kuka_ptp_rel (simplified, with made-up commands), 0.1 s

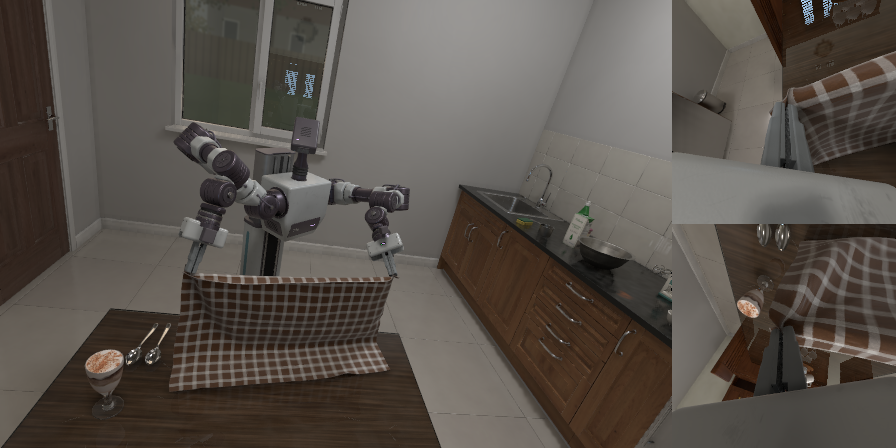R joints 15 134 -18 105 -71 13 -63, 323 -650 292, 19 -45 -87, 32 87 -38, 2. L joints 105 5 -84 86 -53 -31 -89, 663 -172 295, 74 -49 -46, -67 -49 -55, 2. Torso joints 581. Camera 1066 -1094 832, -54 75 -38, 76 63 18

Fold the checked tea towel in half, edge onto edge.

R: PTP_REL {A1 4.52, A2 0.95, A3 -0.35, A4 -0.77, A5 -0.05, A6 3.22, A7 -2.21}
R: GRIP(4.9)
L: PTP_REL {A1 1.61, A2 1.45, A3 1.44, A4 1.66, A5 -1.05, A6 1.41, A7 0.26}
L: GRIP(0.0)
